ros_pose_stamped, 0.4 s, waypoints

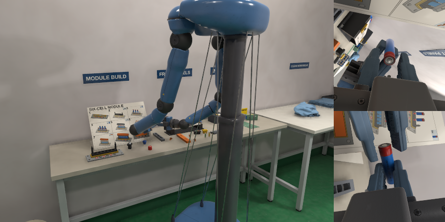R 478 -26 124, 98 20 -6, 8 -7 99, 17. L 477 16 127, 19 -98 -8, 47 2 88, 32. Base. Camera -651 1222 645, 62 -75 -25, -77 -63 -1
right_pose: {position: {x: 0.4780, y: -0.0265, z: 0.1238}, orientation: {x: 0.484, y: 0.546, z: 0.548, w: 0.410}}
right_gripper: {position: 0.0170}
left_pose: {position: {x: 0.4774, y: 0.0157, z: 0.1274}, orientation: {x: 0.694, y: 0.244, z: -0.098, w: 0.670}}
left_gripper: {position: 0.0316}
base: {forward: 0.0000, left: 0.0000, turn_left: 0.000}

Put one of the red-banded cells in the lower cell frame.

right_pose: {position: {x: 0.4785, y: -0.0267, z: 0.1240}, orientation: {x: 0.484, y: 0.545, z: 0.548, w: 0.410}}
right_gripper: {position: 0.0141}
left_pose: {position: {x: 0.4786, y: 0.0142, z: 0.1274}, orientation: {x: 0.691, y: 0.245, z: -0.100, w: 0.673}}
left_gripper: {position: 0.0136}
base: {forward: -0.0001, left: 0.0000, turn_left: 0.001}
